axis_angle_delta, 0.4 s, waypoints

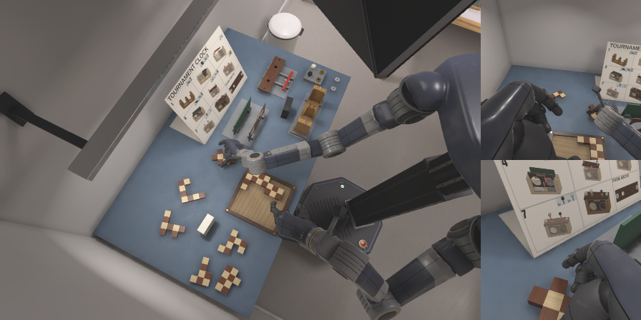R 661 -333 44, 55 -7 -83, -12 -99 0, 61, tips 15 -5 124, 15 98 126, 6 43 74, -10 40 66, -22 39 59. L 523 1 392, -19 -61 -77, -96 29 0, 39, tips 15 -10 124, 16 -83 125, 6 -44 74, -10 -40 66, -22 -40 59. Base. Camera 710 122 1208, -10 -33 -94, -97 22 2

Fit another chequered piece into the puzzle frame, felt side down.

right position: 0.0 0.0 -0.4; gripper: 6.0; thumb: 0.0 0.2 0.0; index: 0.0 -0.2 0.0; middle: 0.0 0.0 0.0; ring: 0.0 0.0 0.0; little: 0.0 0.0 0.0
left position: 0.0 0.0 0.0; gripper: 3.9; thumb: 0.0 0.0 0.0; index: 0.0 0.0 0.0; middle: 0.0 0.0 0.0; ring: 0.0 0.0 0.0; little: 0.1 0.0 0.0
base: 0.0 0.0 0.0
